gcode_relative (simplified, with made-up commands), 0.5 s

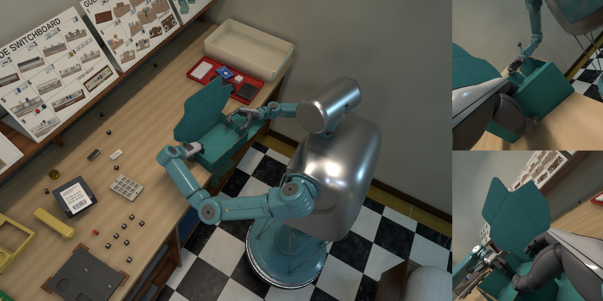R 485 -107 884, 3 100 -7, 99 -2 11, 50, tips 17 14 122, 21 79 126, 4 80 126. L 554 114 827, -4 -27 -96, 17 95 -27, 23, tips 16 -30 123, 21 -67 125, 4 -69 125. Base. Camera 121 792 2017, 23 -53 -81, -86 -50 8

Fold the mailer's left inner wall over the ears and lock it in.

T1 G91 G1 X0.0 Y0.0 Z0.0 A0.0 B0.0 C0.0 S52.3
T1 M100 (thumb) -0.9 2.7 0.7
T2 G91 G1 X0.0 Y0.0 Z0.0 A0.0 B0.0 C0.0 S0.0
T2 M100 (thumb) 1.1 -10.5 -2.7
T2 M100 (index) -0.5 6.3 -1.8
T2 M100 (middle) 0.0 7.0 -1.0
